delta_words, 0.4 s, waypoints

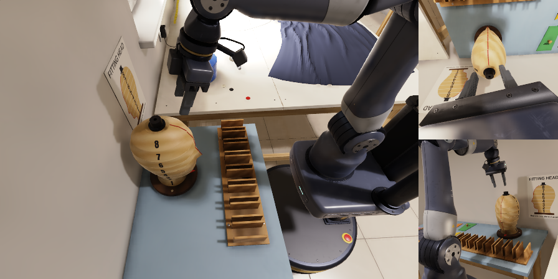R -72 306 354, -33 94 -1, 27 8 -96, 50. Base. Camera 627, -3 79 61, 100 3 0

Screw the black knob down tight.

done
